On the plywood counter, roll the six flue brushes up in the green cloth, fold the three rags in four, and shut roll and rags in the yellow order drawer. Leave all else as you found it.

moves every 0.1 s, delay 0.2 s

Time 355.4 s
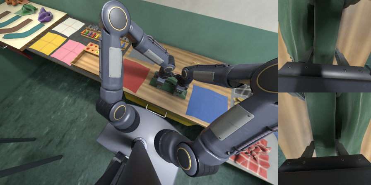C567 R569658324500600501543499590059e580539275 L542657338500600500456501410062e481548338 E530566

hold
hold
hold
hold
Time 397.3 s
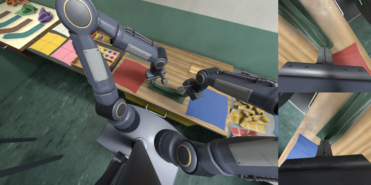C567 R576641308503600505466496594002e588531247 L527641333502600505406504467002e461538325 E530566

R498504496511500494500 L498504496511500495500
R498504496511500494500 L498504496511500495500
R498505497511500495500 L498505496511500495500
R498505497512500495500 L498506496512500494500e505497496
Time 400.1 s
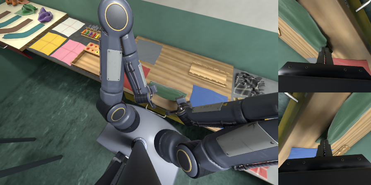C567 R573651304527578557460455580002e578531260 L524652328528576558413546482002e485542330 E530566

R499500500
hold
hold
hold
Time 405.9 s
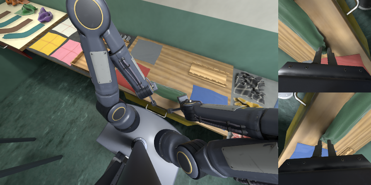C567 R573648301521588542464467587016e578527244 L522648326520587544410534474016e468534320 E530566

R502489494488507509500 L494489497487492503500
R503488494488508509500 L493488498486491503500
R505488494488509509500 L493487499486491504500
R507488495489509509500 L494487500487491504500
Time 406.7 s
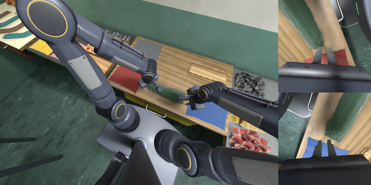C567 R579638298505599511493489599016e585528233 L517638326506599513419512443016e453531310 E530566

R520488502494514504500 L495487505493486502500
R518489502495512503500 L496489505494488502500
R514491502496510503500 L497491504495490502500
R510494501497507502500 L497494503497493502500
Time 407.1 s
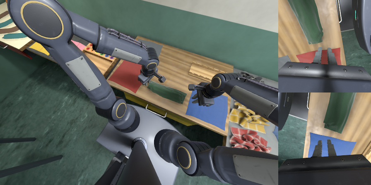C567 R587633299500600502513498599016e586528234 L515633328502600504431504427016e452531309 E530566

R506496500498505501500 L497496501498495501500
R503497499 L498498500
hold
hold
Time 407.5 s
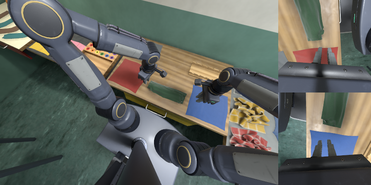C567 R590631299498600499521501598016e586529235 L514632329500600500437500422016e451531309 E530566

L500499499
R501500499500500500510 L503499498500500500510
R504501498 L508500497
R508502498 L513502496500499500500
R510502497500501500500 L518502494
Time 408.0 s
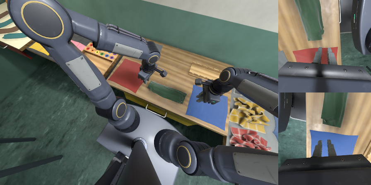C567 R590631299498600499521501598016e586529235 L515632329500600500437500422016e452532310 E530566

R513502497500502500500 L523502492500498500500
R516503496 L529503491501497500500
R520504496500502500500 L533504490501497500500
R523504495500503500500 L539504489500497499500
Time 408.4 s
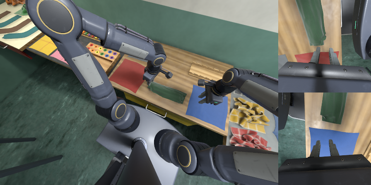C567 R595632299498600499523502597026e587529236 L524633327500600500439500421026e460533317 E530566

R525504495500503499500 L543505487500496499500
R526505494500503499500 L546505486500496500500
R528506494500503500500 L548505485500496500500
R528506494501503500500 L549506486500496499500
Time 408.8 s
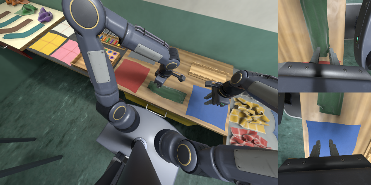C567 R605634297499600499526502597026e589530237 L541635322500600500443500418026e476538326 E530566

R527505494501503500500 L548506486500496499500
R528505494500503500500 L548505486500496499500e546518504
R528506494 L548505486500496499500
R527506495500503499500 L549506486500496499500
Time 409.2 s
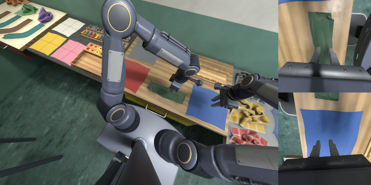C567 R617637295498600500530501595026e592531239 L561637317500600500448500415026e495544329 E530566

R526505495500503499500 L549506485500496500500
R524506495500503500500 L547506486500496500500
R523509496500503500500 L547509487500496499500
R521514497500503499500 L544514488500496499500
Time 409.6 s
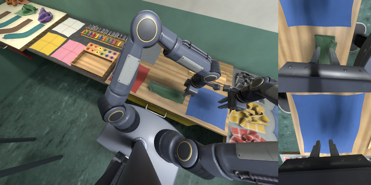C567 R629640293498600499534501594026e595533242 L582640311499600500453500412026e514552325 E530566

R518518498500503499500 L538519490500497499500
R511521499500503500500 L530522493500497499500
R505522500500502500500 L521523496
R501523501 L513523497
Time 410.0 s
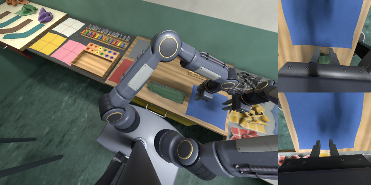C567 R637646292498600499538502592026e600537248 L600647307499600500458500409026e528562320 E530566

R500520500500501499500 L506520498500499499500
R499517500 L502517499
R499513499 L500513500
R499508499 L499508500
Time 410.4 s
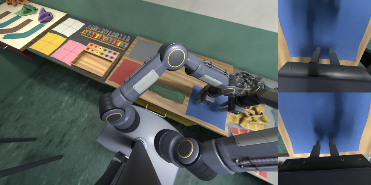C567 R638656292498600499540501592026e604540252 L605656306500600500460500408026e534568319 E530566

R498504499 L498504500
L498502500
hold
R499500500
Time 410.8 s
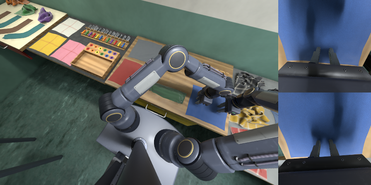C567 R638659292499600499540501592026e605541254 L606659306501600500460500408026e534569319 E530566

hold
R499500500500500500497 L498502500500500501497
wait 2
R498500500500500501497
L498502500500500500497
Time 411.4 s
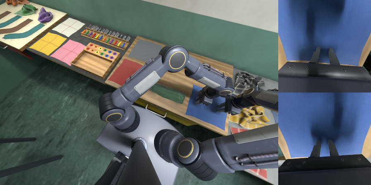C567 R639659292499600499540501592023e605542254 L606659306500600500460500408026e534570319 E530566

R498500499500500500497
L498502500500500500497
R498500499500500500497
L498502499500500500497
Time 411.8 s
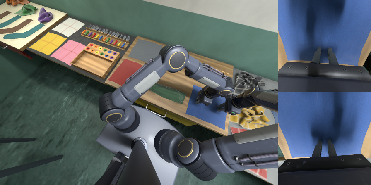C567 R639659292499600500540501591017e605541253 L606659306500600500460500408019e534569319 E530566

R499500499500500500497
L498502500500500500497
R499500500499500500497
L498502500500500501497
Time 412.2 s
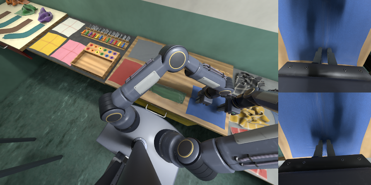C567 R638659292499600500540501591012e605541253 L606659306501600500460500408014e534569319 E530566

R499500499500500500497
R499500499 L498502499500500500497
hold
L497502500500500500497
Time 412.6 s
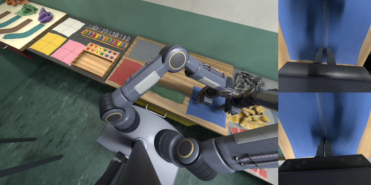C567 R638659292498600500540501591002e605542253 L606659306500600500460500408009e534569319 E530566

hold
L498502500500500501497
hold
hold
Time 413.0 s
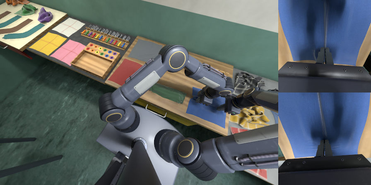C567 R638659292498600500540501591002e605542253 L606659306501600500460500408002e534569319 E530566

hold
R499497499500500500497 L497499500
R499494499 L498496500500500500504
R499489500 L498490500
R499484500499500499504 L499484500
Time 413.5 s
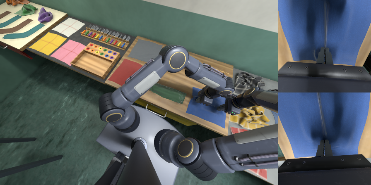C567 R638659292498600500540501591002e605541253 L606659306500600500460500408002e534569319 E530566

R499479501 L499479500
R500476501500500500500 L500476501
R501472503 L501472503e496494500
R502468505 L501469505e496494500
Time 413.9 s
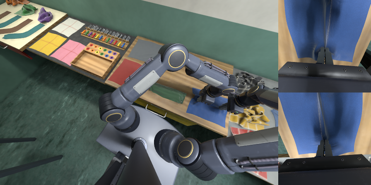C567 R638652293499600499540501591002e602538249 L606652306500600500460500408002e532566318 E530566

R501467507 L502467506e496494499
R501468507 L502467506
R502470506 L501470505
R502471505 L501471505
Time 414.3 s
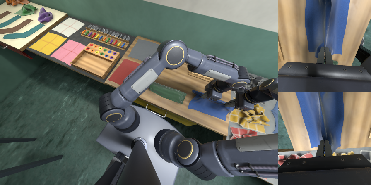C567 R639639295498600500540501591002e598535245 L607640308500600500460500408002e531563318 E530566

R501474504 L501475505
R501479504 L501479504
R501483503 L500483503
R500488502 L499488502
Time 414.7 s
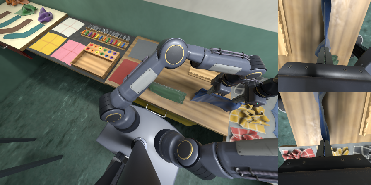C567 R640628297498600500540501591002e596534243 L608628311500600500460500408002e530561316 E530566

R499493501 L499493501
hold
hold
hold
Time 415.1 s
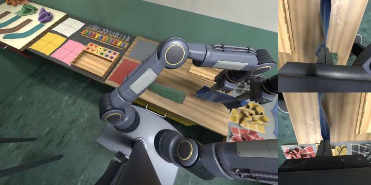C567 R641624298498600499540501591002e596534242 L608624312500600500460500408002e530560316 E530566

hold
hold
R498499500 L497499500
hold
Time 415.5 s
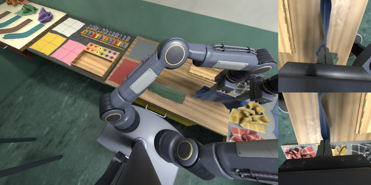C567 R641624298498600499540501591002e596534242 L608624312500600500460500408002e530560316 E530566

hold
hold
hold
hold
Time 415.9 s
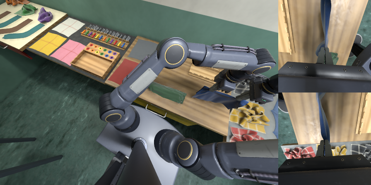C567 R640624298498600499540501591002e596534242 L608624312500600500460500408002e529560316 E530566

hold
hold
hold
hold
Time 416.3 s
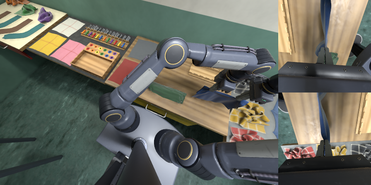C567 R640624298498600499540501591002e596534242 L608624312500600500460500408002e529560316 E530566

hold
hold
hold
hold
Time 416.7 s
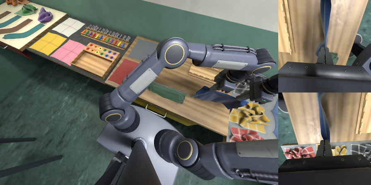C567 R640624298498600499540501591002e596534242 L608624312500600500460500408002e529560316 E530566

hold
hold
R497502497502500499500 L497503498502500499500
R496506494504500498500 L496507495504500498500
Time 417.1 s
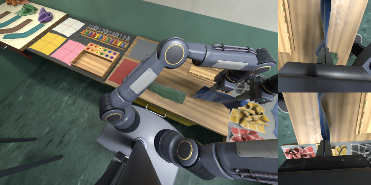C567 R640624298498600499540501591002e596534242 L608624312500600500460500408002e529560316 E530566

R494510491506500497500 L495510491506500498500
R494513489507500496500 L494513489507500497500
R493517486508500496500 L493517486508500496500
R492518483508500496500 L491518484508500496500
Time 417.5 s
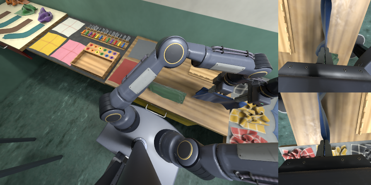C567 R639627296501600506540494591002e594532237 L607628309502600506460507409002e528557314 E530566

R491519482507500496500 L490519482508500497500
R490519481507500497500 L490519482507500497500
R490519482507500497500 L490519481506500497500
R491518481506500497500 L490519481506500497500
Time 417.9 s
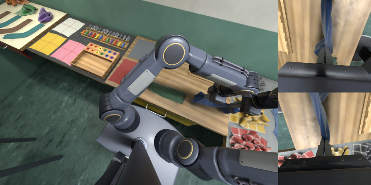C567 R636635289506598517540482590002e592531230 L604636303507598518461519410002e527553309 E530566

R490519480505500497500 L490519480506500497500
R490519480505500498500 L490519480505500498500e506500487
R490519481504500498500 L490519480504500498500
R491518480504500498500 L490519480504500498500
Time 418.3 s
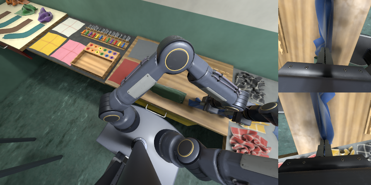C567 R633644281510596525539473588002e590530226 L601644295511596526462529412002e529552303 E530566

R490517480503500498500 L490517480
R490515480 L490515481502500499500
R491513483 L491513483
R493509486 L493510486
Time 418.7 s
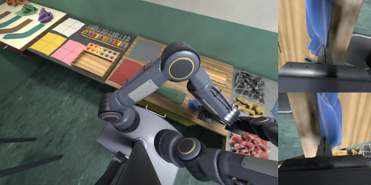C567 R629652273512595530538467587002e591531224 L597652287513594531462533414002e531553297 E530566

R494506490 L494506490
R496504493 L495504493
R497502496 L497501496
hold
